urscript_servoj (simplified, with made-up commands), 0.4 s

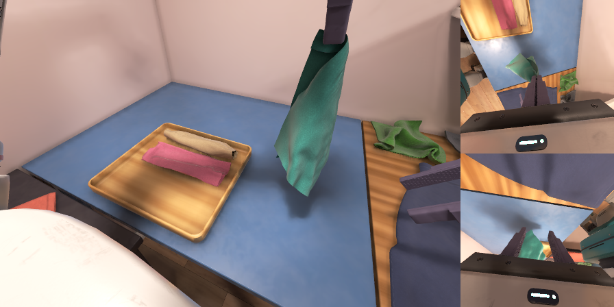R joints 98 51 -84 96 126 -77 -52, 457 -116 136, -7 61 -79, -99 -12 0, 60. L joints 139 23 -93 79 119 -99 -25, 460 82 351, 32 -10 -94, 94 12 31, 2. Torso joints 202. Base. Head 32 42. Camera 141 44 398, 63 39 -67, 53 -85 0
right: servoj([1.7117, 0.8946, -1.4701, 1.6771, 2.1978, -1.3460, -0.9023])
right: rq_move(136)
left: servoj([2.4221, 0.4044, -1.6242, 1.3764, 2.0770, -1.7238, -0.4282])
left: rq_move(250)
set_torso([0.202])
set_base([0.000, 0.000, 0.0000])
set_head([0.5582, 0.7334])

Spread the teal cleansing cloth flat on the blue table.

left: rq_move(249)
set_base([0.000, 0.000, -0.0004])
set_head([0.5609, 0.7332])
